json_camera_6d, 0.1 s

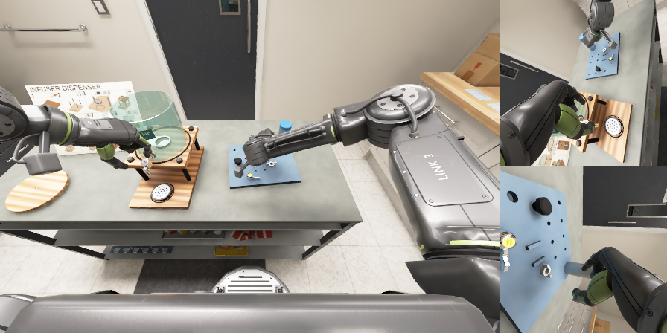R 93 -70 665, 66 18 73, -43 -71 56, 27, tips 15 18 124, 15 75 126, 6 44 74, -10 40 66, -21 39 59. L -293 -19 427, -13 52 85, -72 54 -44, 26, tips 15 -19 124, 15 -75 126, 7 -43 74, -10 -40 66, -22 -39 60. Base. Head 0 52. Camera 600, 0 -62 -78
{"right": {"position": [0.093, -0.070, 0.665], "rotation": [-0.620, 0.678, 0.394, -0.426, -0.713, 0.557], "gripper": 0.027, "thumb": [0.015, 0.018, 0.124], "index": [0.015, 0.075, 0.126], "middle": [0.006, 0.044, 0.074], "ring": [-0.010, 0.040, 0.066], "little": [-0.021, 0.039, 0.059]}, "left": {"position": [-0.293, -0.019, 0.427], "rotation": [0.686, 0.663, -0.300, -0.716, 0.541, -0.442], "gripper": 0.026, "thumb": [0.015, -0.019, 0.124], "index": [0.015, -0.075, 0.126], "middle": [0.007, -0.043, 0.074], "ring": [-0.010, -0.040, 0.066], "little": [-0.022, -0.039, 0.060]}, "base": [0.000, 0.000, 0.000], "head": [0.001, 0.899]}

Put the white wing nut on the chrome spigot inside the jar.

{"right": {"position": [0.090, -0.043, 0.701], "rotation": [-0.551, 0.696, 0.460, -0.435, -0.710, 0.554], "gripper": 0.026, "thumb": [0.015, 0.018, 0.124], "index": [0.015, 0.075, 0.126], "middle": [0.006, 0.044, 0.074], "ring": [-0.010, 0.040, 0.066], "little": [-0.021, 0.039, 0.059]}, "left": {"position": [-0.293, -0.018, 0.427], "rotation": [0.686, 0.663, -0.300, -0.716, 0.540, -0.442], "gripper": 0.026, "thumb": [0.015, -0.018, 0.124], "index": [0.015, -0.075, 0.126], "middle": [0.007, -0.043, 0.074], "ring": [-0.010, -0.040, 0.066], "little": [-0.021, -0.039, 0.059]}, "base": [0.000, 0.000, 0.000], "head": [0.000, 0.898]}
